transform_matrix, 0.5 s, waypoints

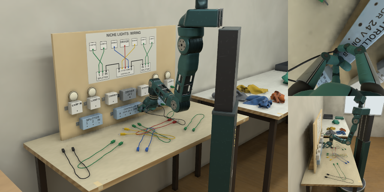R 440 -253 60, 64 -32 -69, 62 -31 72, 22, tips 0 29 105, 12 7 148, -12 7 148. Base. Camera -263 1595 735, 34 -90 -28, -94 -35 -1
matrix: 0.451 0.619 0.643 0.440 0.892 -0.314 -0.324 -0.253 0.001 0.720 -0.694 0.060; gripper: 0.022; thumb: 0.000 0.029 0.105; index: 0.012 0.007 0.148; middle: -0.012 0.007 0.148
base: 0.000 0.000 0.000

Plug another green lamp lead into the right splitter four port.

matrix: 0.449 0.617 0.646 0.444 0.894 -0.310 -0.324 -0.254 0.000 0.723 -0.691 0.060; gripper: 0.037; index: 0.021 0.012 0.150; middle: -0.020 0.012 0.150
